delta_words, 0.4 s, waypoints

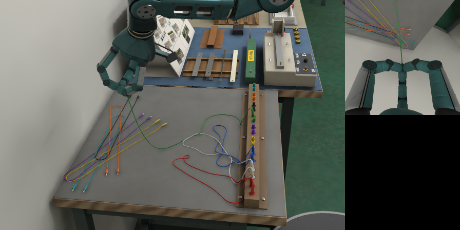R -156 469 844, -45 88 -13, -25 -27 -93, 2, tips 0 -10 136, 9 5 137, -7 4 136. Base. Camera 677, -3 54 84, 100 6 0

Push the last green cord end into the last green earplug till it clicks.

R right 7 down 27 away 84 tipnear 18 cw 42 tipleft 12 close 2t500505497i492498494m505497497 B500500500
